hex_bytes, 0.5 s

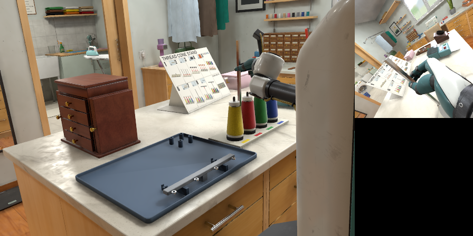R 217 179 1161, -63 25 73, 76 -2 65, 3, tips 14 36 124, 23 54 126, 6 55 125, -10 43 56, -22 42 51. Base. Camera 416, -2 29 96, 100 7 0

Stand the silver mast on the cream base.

6D782084A800800800FFF800800800800800800800800800800800800800800800800800800
